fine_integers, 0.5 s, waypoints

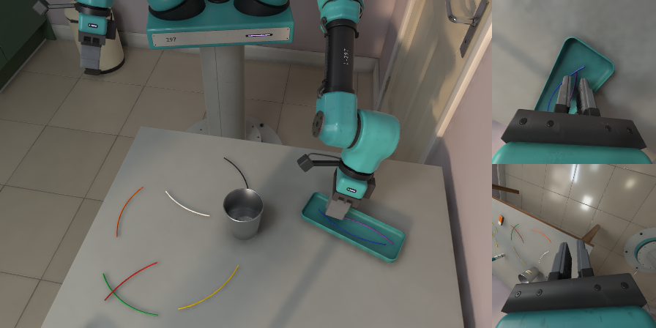R 565 -292 210, 38 -26 -89, -91 -25 -31, 13. L 870 218 25, 24 -27 -93, -91 28 -31, 13. Camera 1354 -2 768, -64 4 -77, 7 100 -1
56546,-29221,21020,-23492,18968,-7342,1297,87002,21842,2482,-17788,24746,-5647,1342

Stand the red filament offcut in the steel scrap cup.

61309,-27636,19352,-24338,18221,-8046,2197,86093,22547,6846,-17870,24669,-5649,1342
